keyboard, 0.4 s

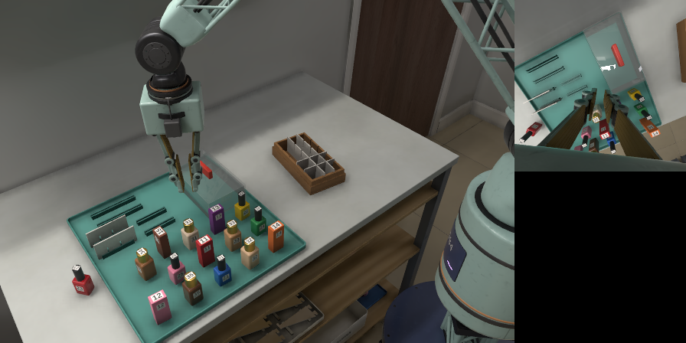R -179 697 802, 2 100 1, 100 -2 7, 20. Base. Camera 827, -1 64 77, 100 2 0

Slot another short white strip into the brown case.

> a80 f4 s46 e32
